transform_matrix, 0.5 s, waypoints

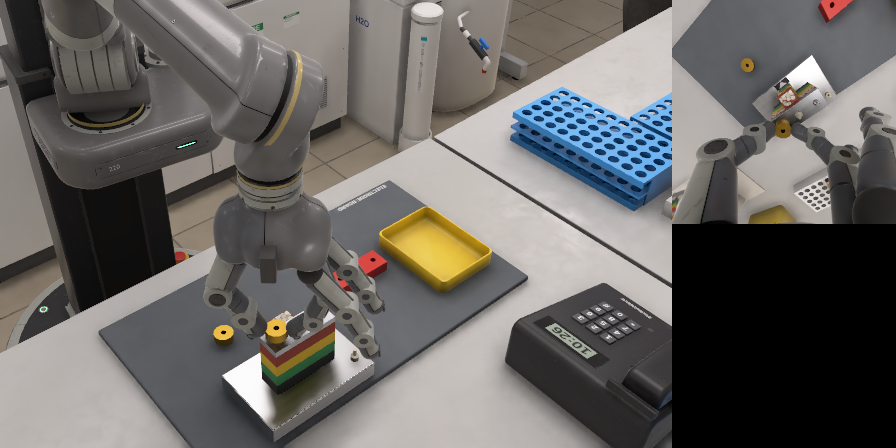R 706 -29 133, 0 0 -100, 54 84 0, 19, tips 0 -23 175, 30 105 172, 0 19 178, -30 98 175. Base. Camera 1232 -297 769, -64 41 -65, 53 85 2
matrix: -0.843 0.538 -0.003 0.706 0.538 0.843 0.002 -0.029 0.003 0.001 -1.000 0.133; gripper: 0.019; thumb: 0.000 -0.023 0.175; index: 0.030 0.105 0.172; middle: 0.000 0.019 0.178; ring: -0.030 0.098 0.175
base: 0.000 0.000 0.000

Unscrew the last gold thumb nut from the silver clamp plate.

matrix: -0.707 0.707 -0.001 0.708 0.707 0.707 0.003 -0.029 0.003 0.001 -1.000 0.134; gripper: 0.029; thumb: 0.000 -0.028 0.176; index: 0.030 0.107 0.171; middle: 0.000 0.024 0.178; ring: -0.030 0.104 0.172
